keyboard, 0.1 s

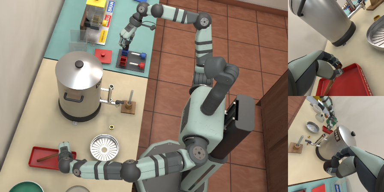R 108 1274 1097, 0 100 0, -73 0 -68, 27, tips 13 19 105, 20 57 105, 5 59 105, -8 36 47. L -142 1544 601, -1 99 17, 29 17 -94, 9, tips 13 -29 104, 19 -51 105, 5 -51 105, -9 -36 47. Base. Camera 1612, 13 84 52, 99 -15 0

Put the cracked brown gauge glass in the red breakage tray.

R> x15 thumb 0 -1 0 middle 0 2 1 L> a1 f8 s4 k1 e3 j2 x9
